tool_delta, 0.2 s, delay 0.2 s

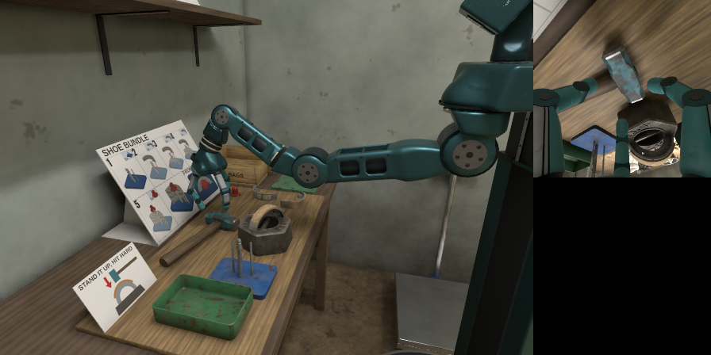R -147 406 896, 15 99 -6, 99 -14 9, 73, tips 0 -44 152, 39 22 152, -39 22 152. Base. Camera 501, -1 35 94, 100 2 0

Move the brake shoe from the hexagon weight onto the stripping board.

R498504467500500500499t500500500i500500500m501500500 B500500500
